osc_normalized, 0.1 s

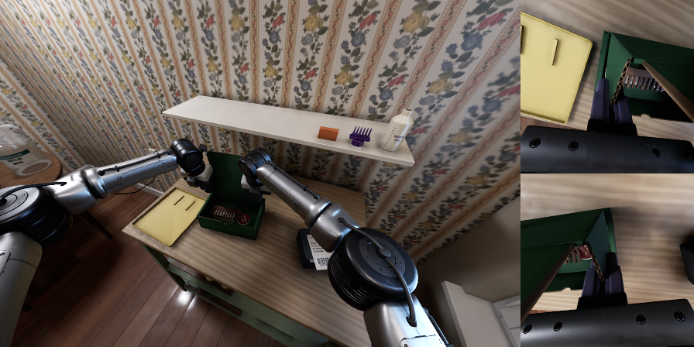R 651 135 173, 25 1 -97, 5 -100 0, 3. L 645 346 174, 25 1 -97, 1 -100 0, 3. Base. Camera 242 22 636, 73 19 -65, 26 -97 0

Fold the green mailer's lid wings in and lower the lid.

[-0.021, -0.008, -0.020, 0.007, -0.084, 0.027, 0.91, -0.059, -0.017, -0.028, 0.011, -0.095, 0.069, 0.91, 0.000, 0.000, 0.000]
